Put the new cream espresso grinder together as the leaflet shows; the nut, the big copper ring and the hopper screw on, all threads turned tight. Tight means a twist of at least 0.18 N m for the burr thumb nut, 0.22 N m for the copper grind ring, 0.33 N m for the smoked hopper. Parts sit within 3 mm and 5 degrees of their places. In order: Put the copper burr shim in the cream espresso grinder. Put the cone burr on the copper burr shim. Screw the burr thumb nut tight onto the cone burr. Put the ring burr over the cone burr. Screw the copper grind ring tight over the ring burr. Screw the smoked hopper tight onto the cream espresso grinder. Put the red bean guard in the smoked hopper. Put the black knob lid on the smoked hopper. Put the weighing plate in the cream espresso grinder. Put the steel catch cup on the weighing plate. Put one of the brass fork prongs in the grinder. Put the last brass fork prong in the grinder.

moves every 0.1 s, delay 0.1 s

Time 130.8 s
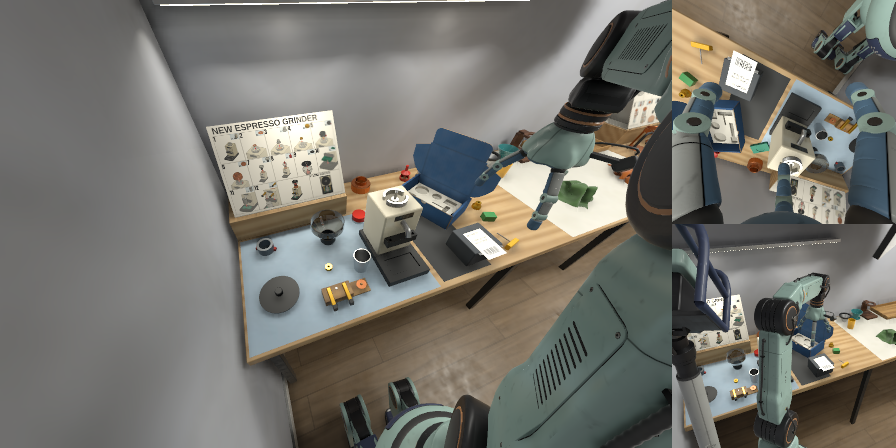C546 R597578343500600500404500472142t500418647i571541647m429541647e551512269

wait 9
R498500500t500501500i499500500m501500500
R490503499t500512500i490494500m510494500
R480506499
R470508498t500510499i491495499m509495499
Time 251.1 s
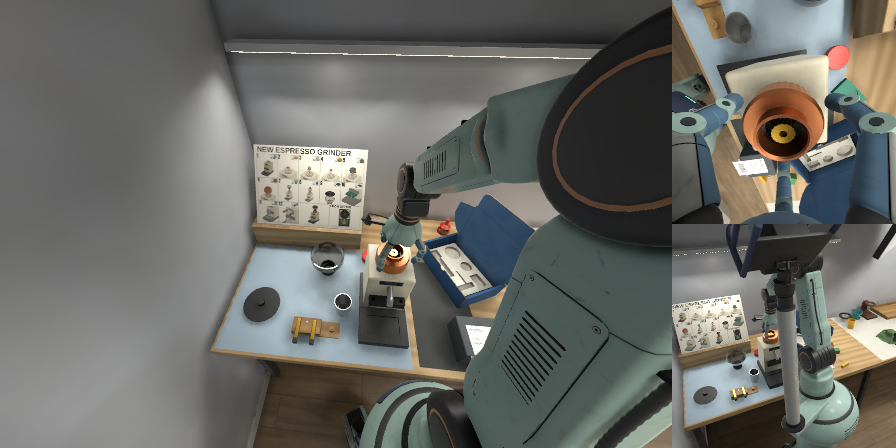C546 R539631343497600500558502581102t500441647i551529647m449530647e543513276

R499500500501471499500
R499500500500484500500
R500500500500495500500
hold
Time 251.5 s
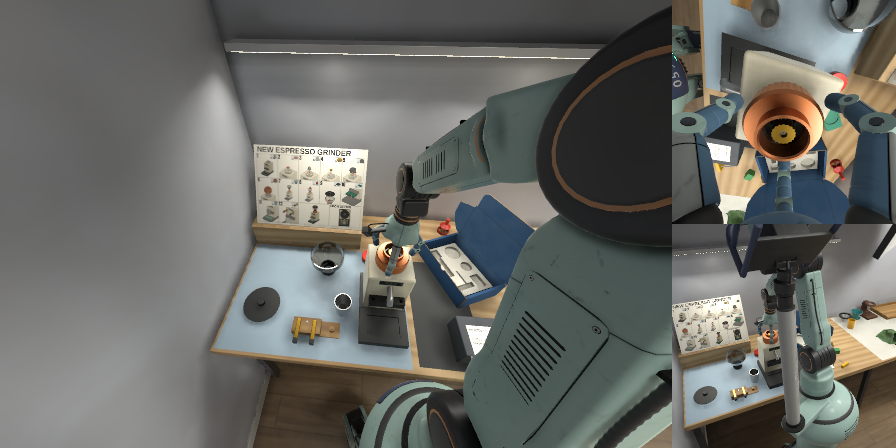C546 R539631343498600500534501594102t500441647i551529647m449530647e543513276

hold
R500500500500502500500t500506500i495497500m505497500
R500500500500504500500t500512500i490494500m510494500
R500500500500508500500i490494500m510494500
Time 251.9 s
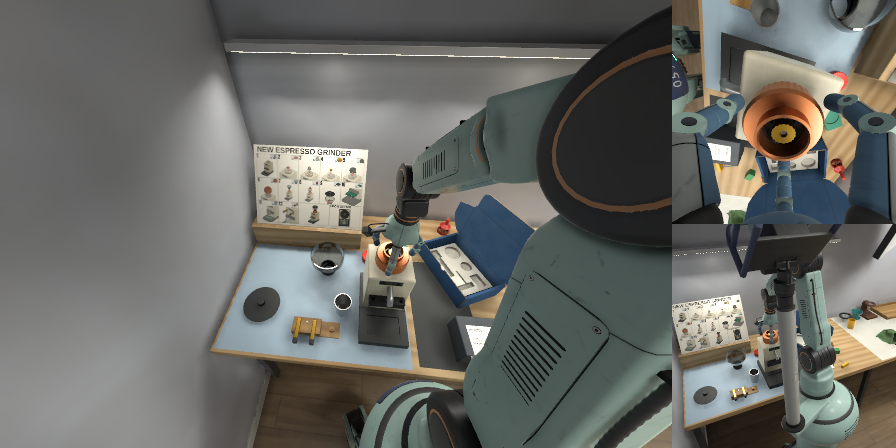C546 R539631343498600500537501593091t500447647i547527647m453527647e543513276

R500500500500513500500t500496500i495497500m506497500
R500500501499524501500t500502499i493496499m507496499
R500500501499535501500t500511499i484491498m516491498
R500500500499541500500t500517498i477488495m523486495
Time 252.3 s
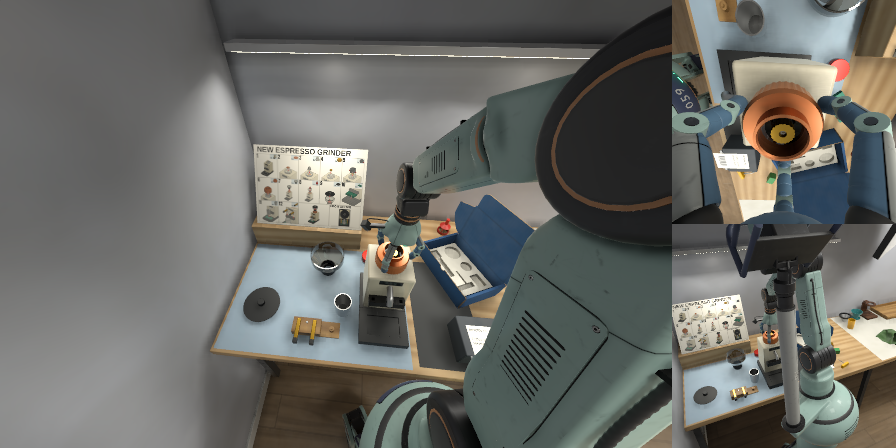C546 R539631344497600500566502575086t500447647i543524646m456526647e543513276

R500500499499542500500
R500500499499543500500
R499500500499542500500
R499500500499537500500
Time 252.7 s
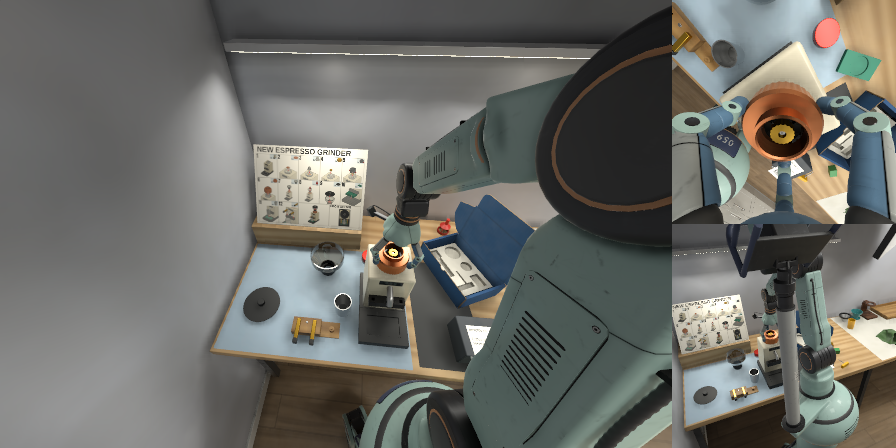C546 R539631344498600500598502521085t500448647i543523646m457526646e543513276

R499500500499531501500i478490496
R499500500499529501500
R499500500499527500500i476492496m521483496
R500500500500500500500i475495496m519480496
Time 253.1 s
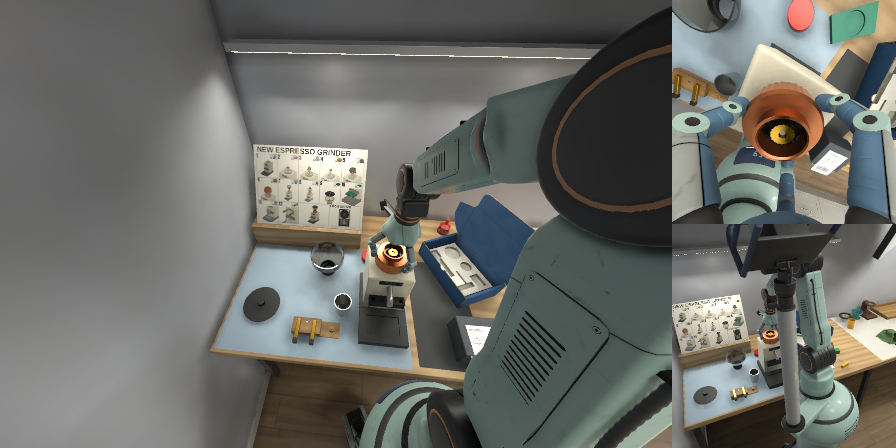C546 R539631343498600501598502479085t500449647i546517646m461533646e543513276

Ri473500496m515475496
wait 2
Ri477498496
R500500499500500500500
Ri477499496m519477495
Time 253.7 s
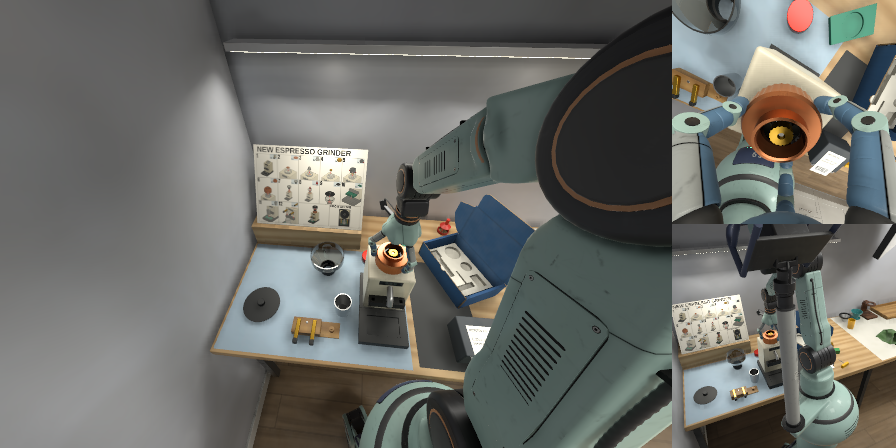C546 R539631344498600501599502488084t500449647i542521646m456529647e543513276

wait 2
Ri477500496m519477495
R500500500500500500500
hold
R500500499m519476495
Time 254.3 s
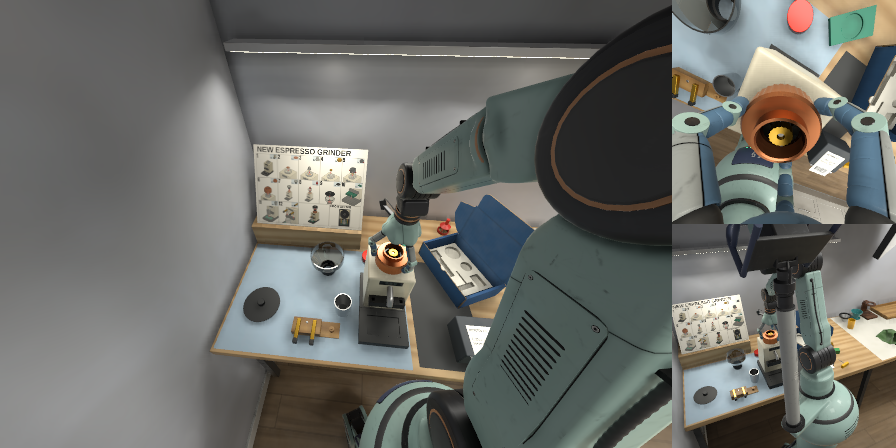C546 R539631344498600501599502490084t500448647i540522646m455528647e543513276

hold
R500500500500500500500
hold
Ri480499496
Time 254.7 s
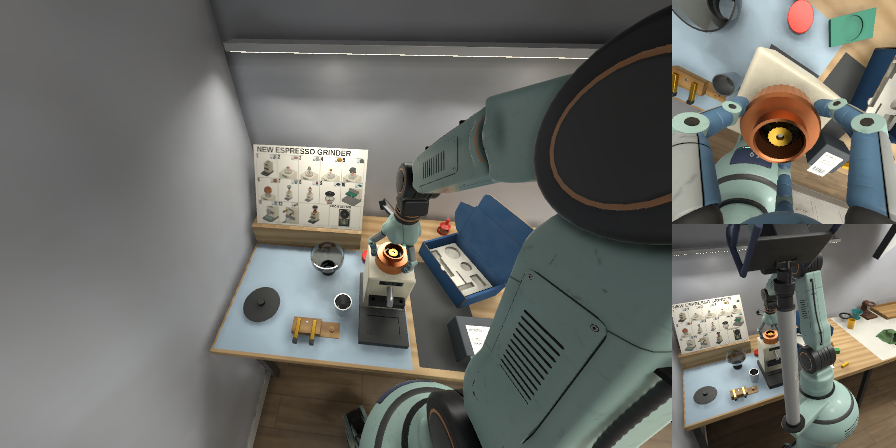C546 R539631344498600501600502491084t500448646i539523646m454527647e543513277

hold
Rt500511499i485499498m518486498
R499500498500503500500t500504500i495499500m505494500
R499500496499504501500t500499500i501500500m499500500
Rt500497500i502501500m497500500
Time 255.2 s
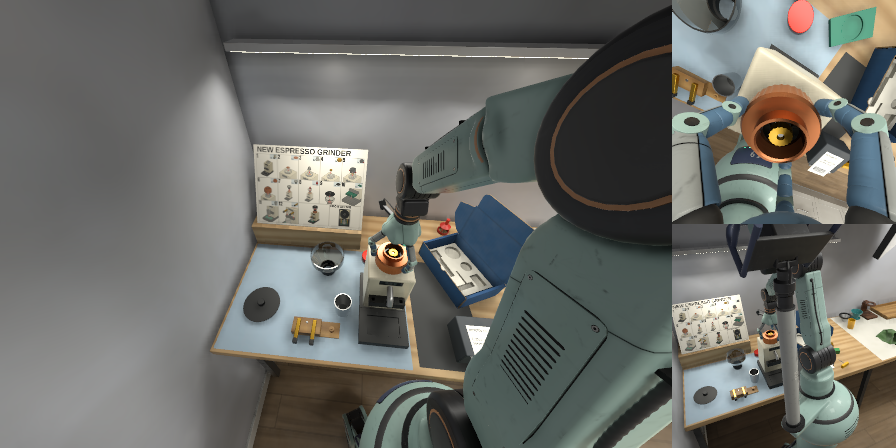C546 R539631344498600501599502489087t500447647i542523647m454529647e543513276

Rt500495500i502503500m495501500
Rt500484500i517512500m485508500
Rt500474500i530519498m479511501
Rt500480500i526515498m482510500
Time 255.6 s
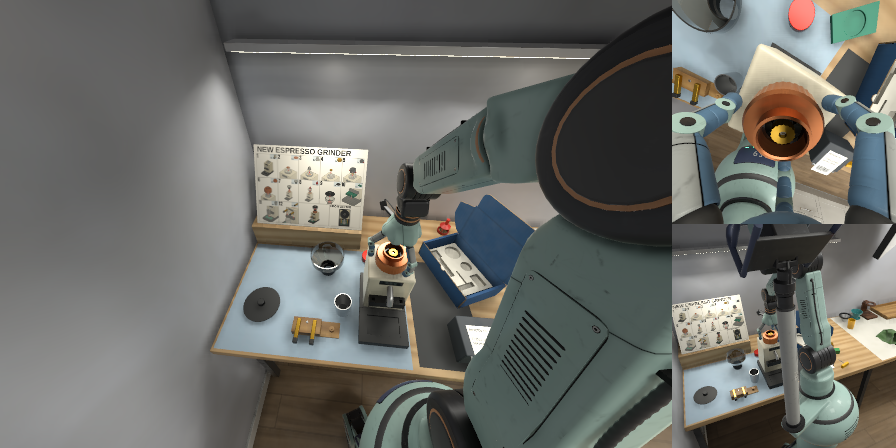C546 R539631343497600500599503488124t500430647i560535648m438536648e543513276

Ri512506499m491505499
Rt500497499i501500500m498501499
Rt500498500i498498501
Rt500499500
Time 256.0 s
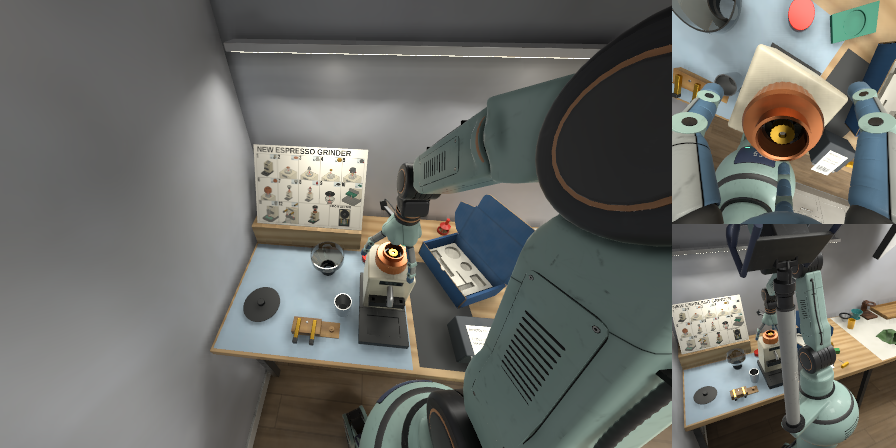C546 R539631343497600500599503488142t500419646i571541646m430540647e543513276

R500499500
R500492500i499500500
R500484500
R499477500
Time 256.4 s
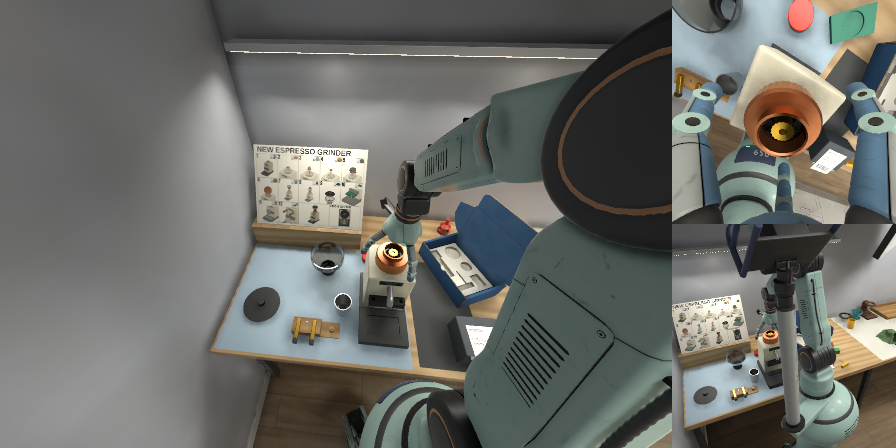C546 R539627343497600500599503488142t500419647i570541647m430540647e543512274

R497472501500498500500
R486473507500491499500
R472477514500482499500
R461485521500471500500
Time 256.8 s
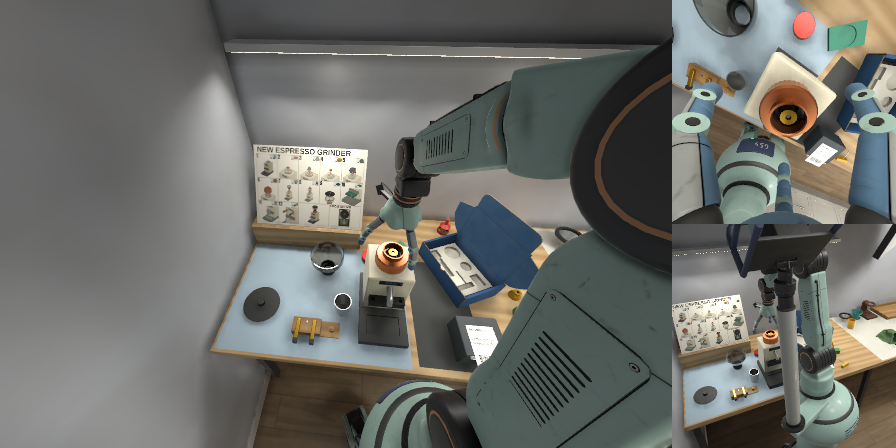C546 R532616347498600500600502502142t500419647i570541647m430540647e543511271

R454493525501461500500
R451503525501457499500
R452511524500455499500
R455520524500455500500
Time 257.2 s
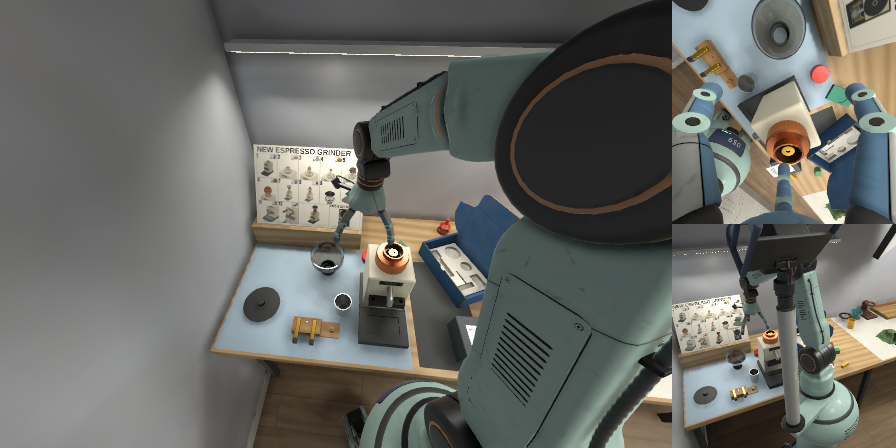C546 R512616357500600500580500560142t500419647i570541647m430540647e536515283

R459529522501456501500
R464537519501456501500
R470543516501455500500
R478548512501455500500
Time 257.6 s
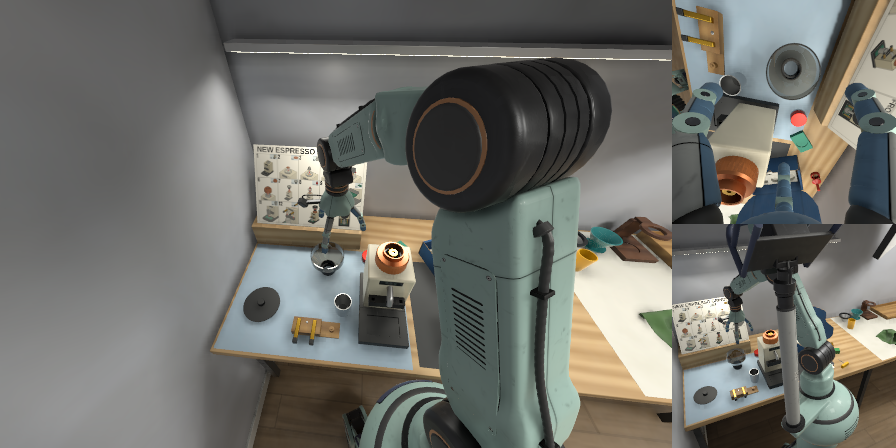C546 R496632366500600500524500597142t500419647i570541647m430540647e527525297

R484551509500456500500
R490550506500458500500
R494544503501462500500
R497531501501472500500
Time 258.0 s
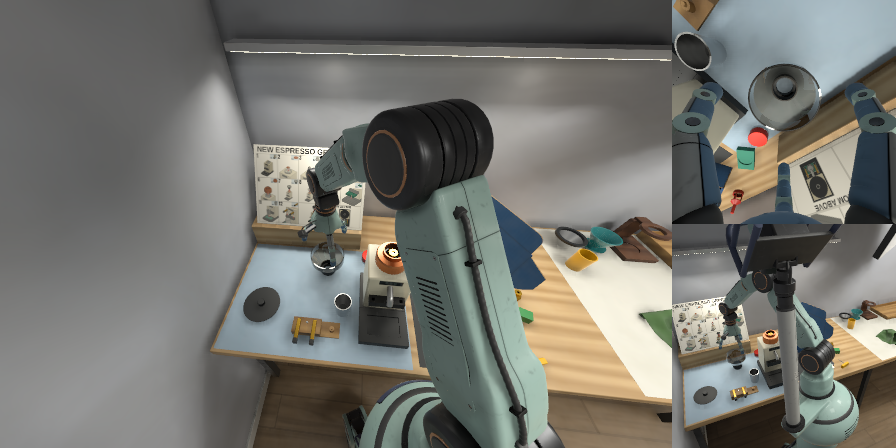C546 R491652369501600500463501593142t500419647i570541647m430540647e520534308

R499519500500483500500
R500509500500492500500
hold
hold
